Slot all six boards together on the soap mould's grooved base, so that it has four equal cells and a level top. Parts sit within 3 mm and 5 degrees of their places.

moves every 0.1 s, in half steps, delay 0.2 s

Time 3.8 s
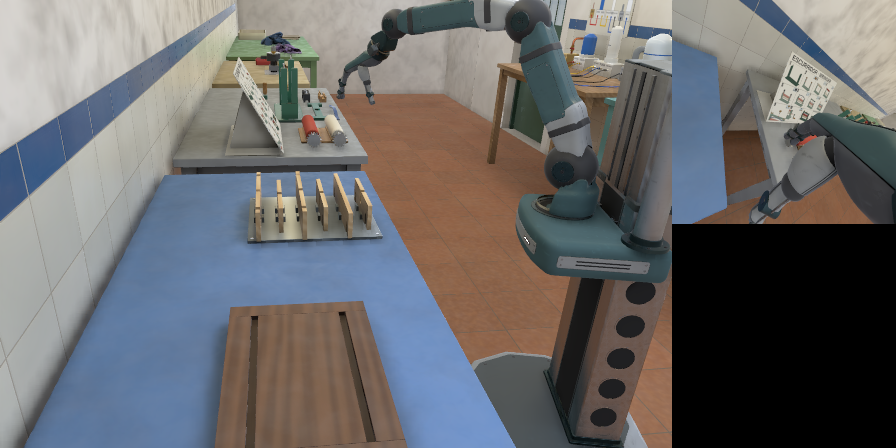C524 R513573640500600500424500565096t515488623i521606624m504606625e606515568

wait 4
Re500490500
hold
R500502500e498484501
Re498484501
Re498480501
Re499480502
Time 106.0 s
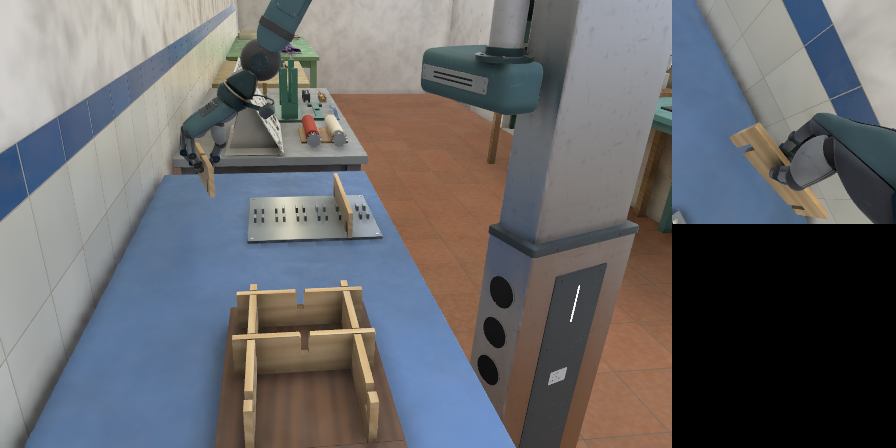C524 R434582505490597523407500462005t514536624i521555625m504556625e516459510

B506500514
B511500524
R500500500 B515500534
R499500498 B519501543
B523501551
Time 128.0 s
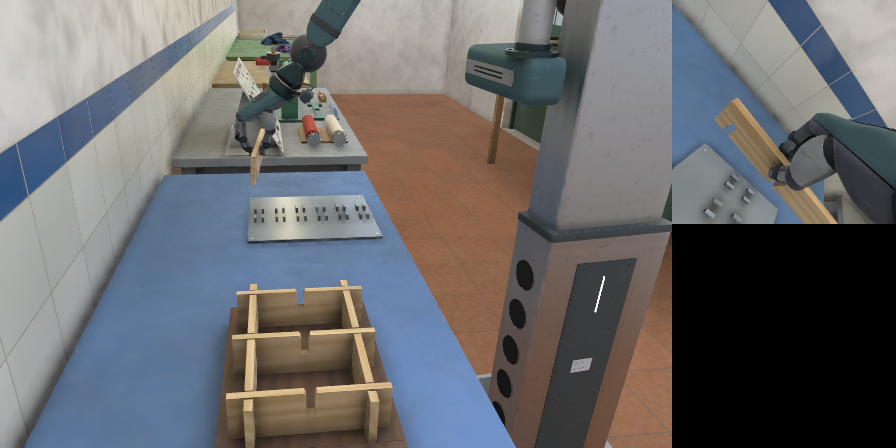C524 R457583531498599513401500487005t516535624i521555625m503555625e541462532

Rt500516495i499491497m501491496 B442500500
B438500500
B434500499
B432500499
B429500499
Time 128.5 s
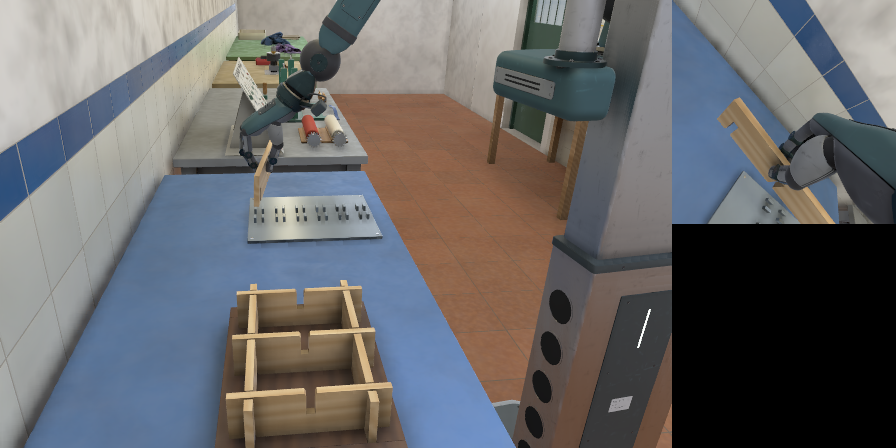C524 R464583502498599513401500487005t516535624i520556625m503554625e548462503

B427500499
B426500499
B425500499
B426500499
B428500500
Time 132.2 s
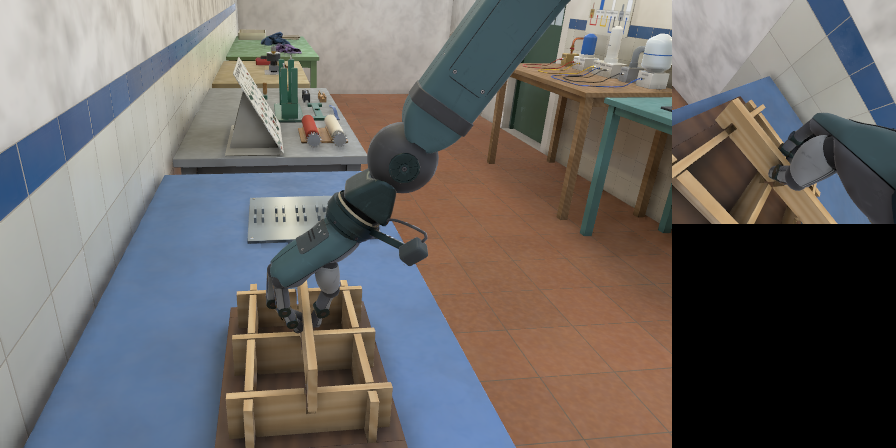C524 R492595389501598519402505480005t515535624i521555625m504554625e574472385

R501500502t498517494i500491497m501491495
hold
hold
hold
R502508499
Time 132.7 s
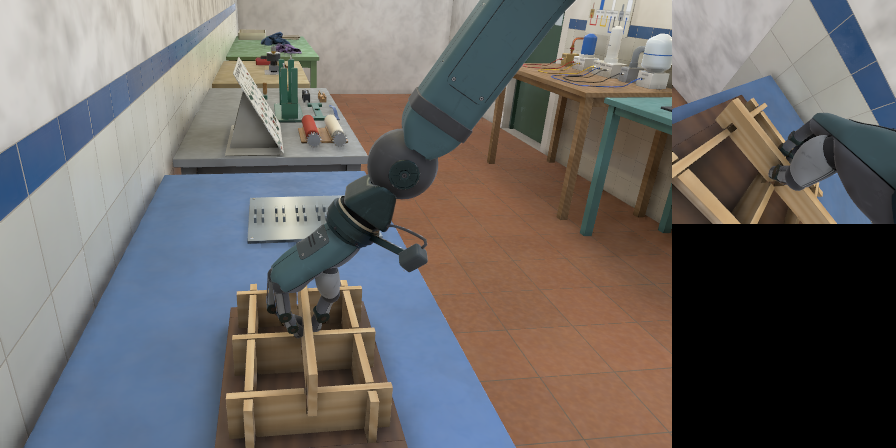C524 R492596389501598519402505480005t515535624i521555625m504554625e573473385

R502518499
R501524502
R501522502
R502520501
R502518499
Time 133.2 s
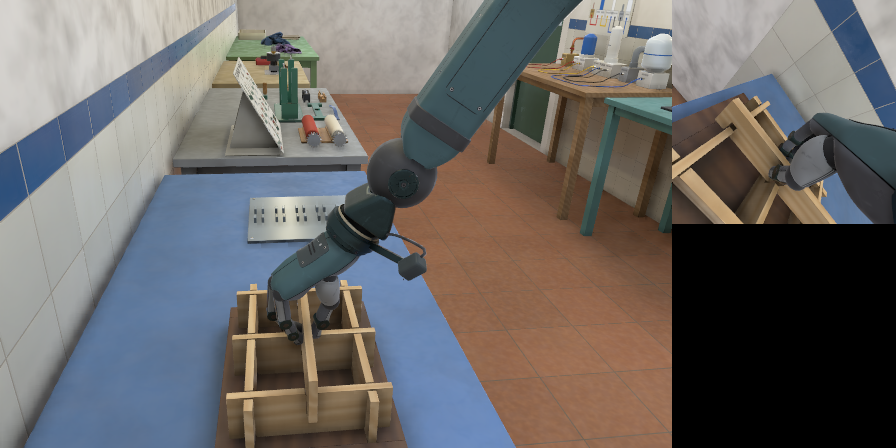C524 R492599389501598519402505480005t515535624i521555625m504554625e572475385

R502512499
hold
hold
hold
Rt500516494
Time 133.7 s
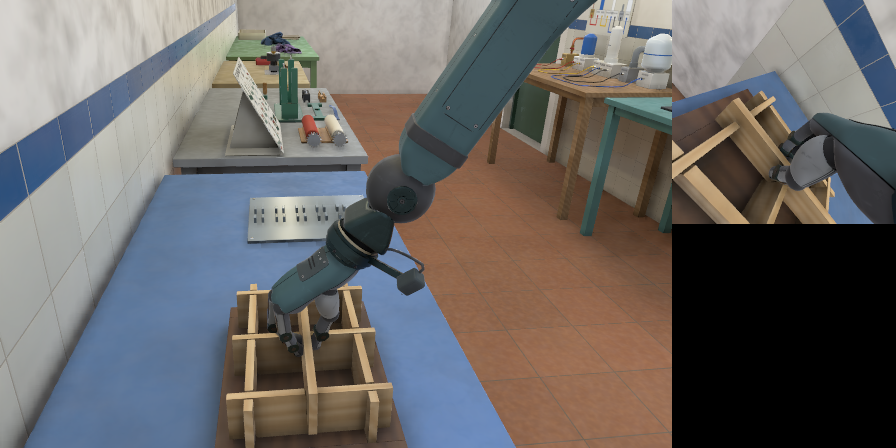C524 R492603389501598519402505480005t515535624i521556626m504554625e572479385

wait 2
R502510501
R502522501
R502528499
R502524499
R502514499
hold
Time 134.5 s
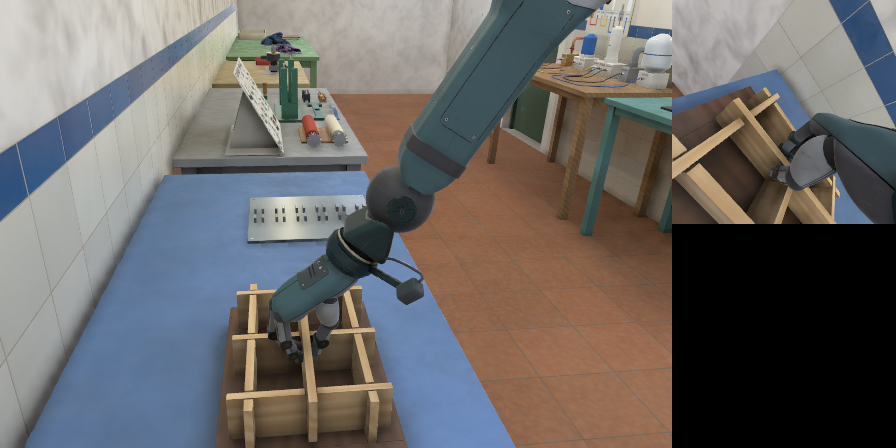C524 R492607389501598519402505480005t515535624i521556626m504554625e571482386

R502502499
R502502499
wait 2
Rt500508498i499495499m500495498
Rt500501500i500500501m500499500
Rt500498500i500502500m500502500
Rt500496500i500504500m500504500
Rt500494500i500510500m500508500
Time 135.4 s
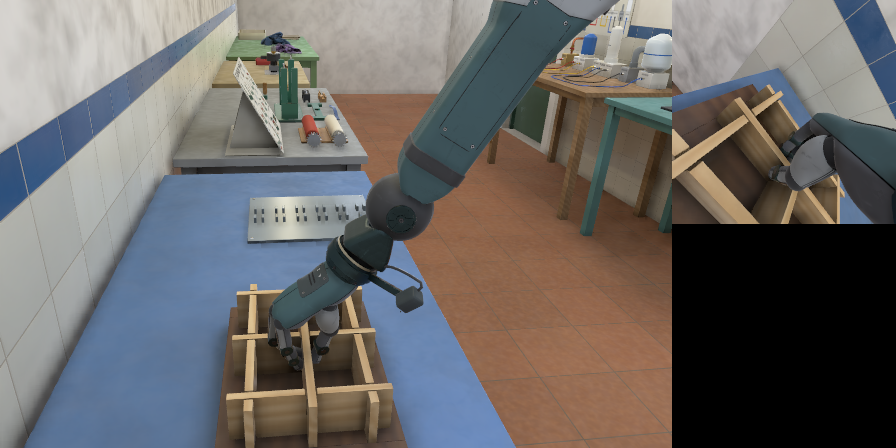C524 R492608389501598519402504480006t515534624i521556626m504555625e571483385

Rt500496500i500507499m500508500
Rt500499500i500503499m501505500
hold
R500488500t500498500i500502500m500503500
R500468500
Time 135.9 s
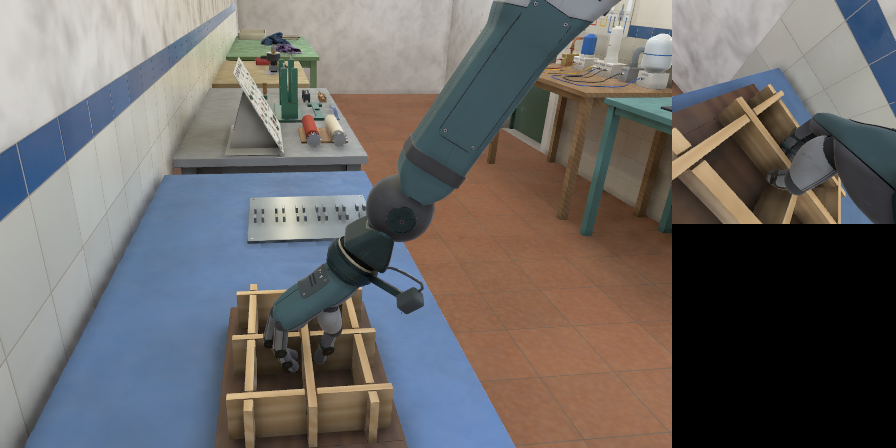C524 R492609389501598519402505480020t515529624i521564625m504564625e571484385

R500452500t500496500i500503500m500503500
R502446501
R502440501t500497500i500503500m500503500
R504434501m500502500
R515428500t501497500i500504500m500504500
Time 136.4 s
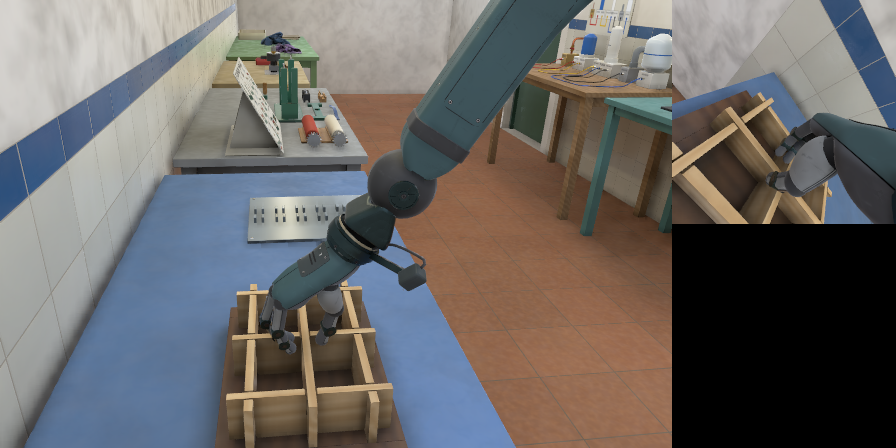C524 R492600389501598519402504480026t515526624i521567625m504567625e572476385

R527422499
R545424498t500495500i500504500m500505500
R568434498t500496500i500503500m500503500
R589450498t500494500i500505500m500505500
R601466497500502500500
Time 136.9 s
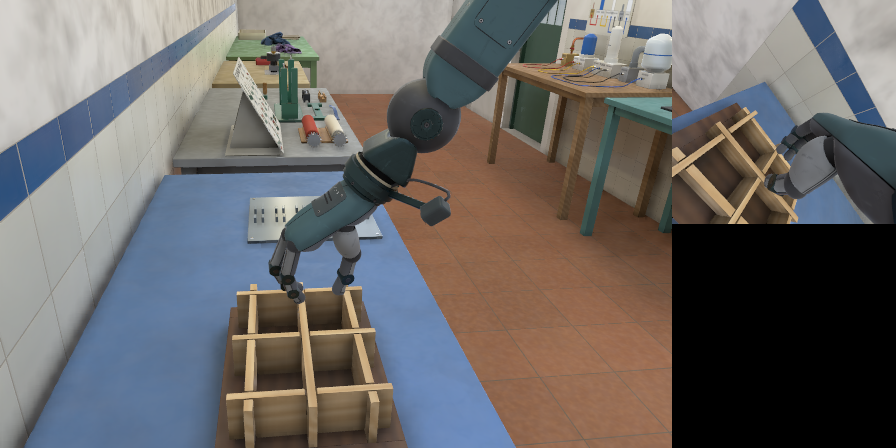C524 R498581388500598519402504480035t515522624i521572625m504572625e580458385

R609480497t500495500i500505500m500505500
R611486496
R586490497
R543494498
hold
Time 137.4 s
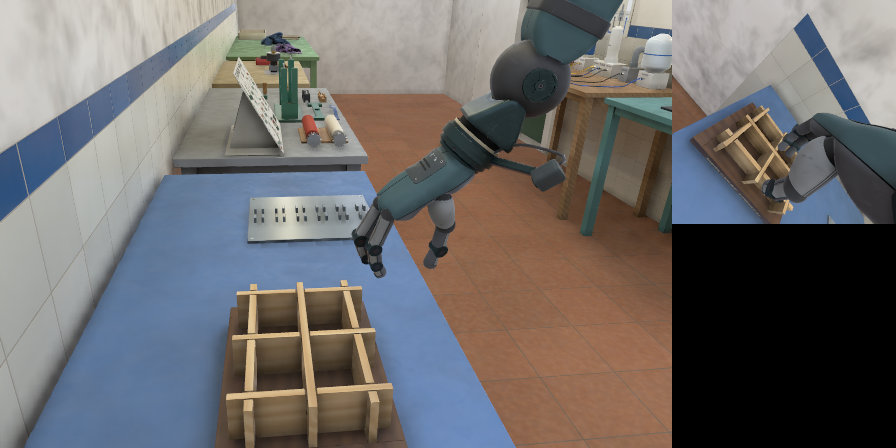C524 R524572387500598519402503481048t515515624i521578625m504579625e592440384

hold
hold
hold
R500500500500500500500
hold
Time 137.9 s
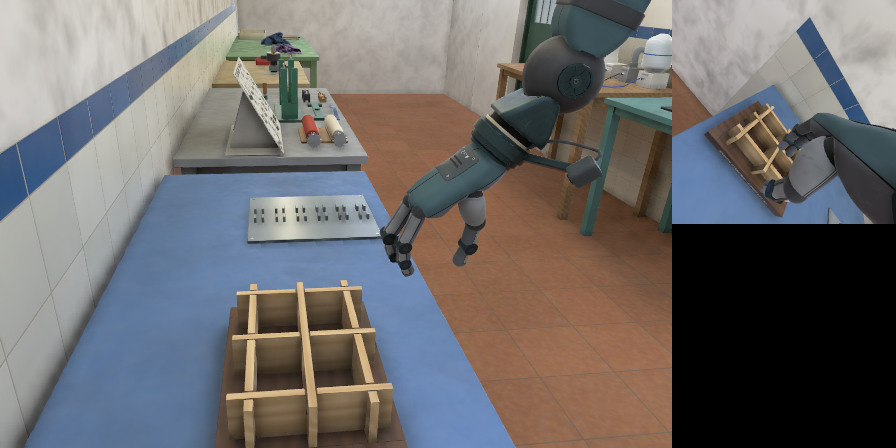C524 R529571387500598519402504481050t515515624i521579625m504580625e594438384

hold
hold
hold
hold
hold
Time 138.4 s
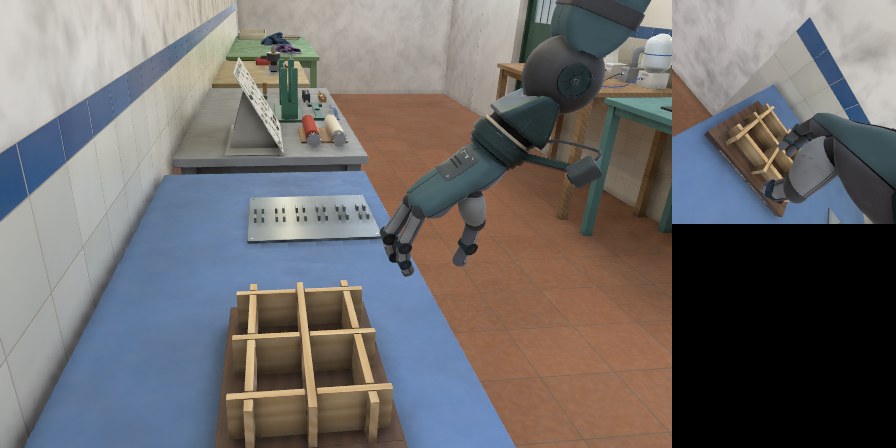C524 R529571387500598519402504481050t515515624i521579625m504580625e594438384

hold
hold
hold
hold
hold
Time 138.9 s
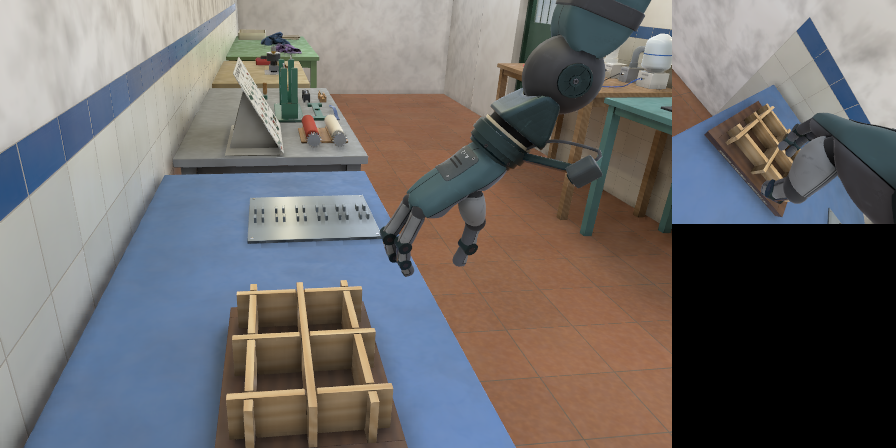C524 R529571387500598519402504481050t515515624i521579625m504580625e594438384

done
